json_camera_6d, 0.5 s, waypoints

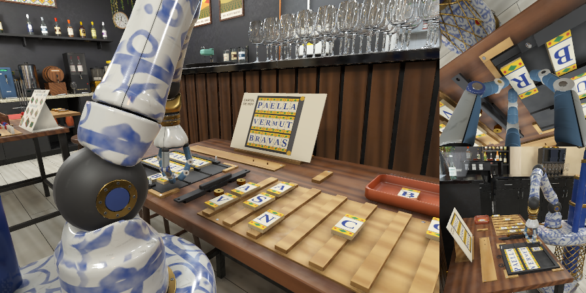R -127 85 763, 5 97 26, 25 -26 93, 32, tips 0 -15 146, 35 20 147, -14 8 147. Base. Camera 291, -4 -97 -25
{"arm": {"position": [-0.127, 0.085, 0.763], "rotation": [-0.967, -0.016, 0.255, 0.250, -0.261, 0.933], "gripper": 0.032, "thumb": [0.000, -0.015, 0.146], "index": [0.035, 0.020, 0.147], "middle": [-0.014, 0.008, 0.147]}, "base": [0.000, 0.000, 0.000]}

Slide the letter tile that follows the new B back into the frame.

{"arm": {"position": [-0.127, 0.095, 0.766], "rotation": [-0.967, -0.021, 0.253, 0.250, -0.261, 0.933], "gripper": 0.017, "thumb": [0.000, -0.012, 0.145], "index": [0.022, 0.012, 0.145], "middle": [-0.009, 0.010, 0.146]}, "base": [0.000, 0.000, 0.000]}
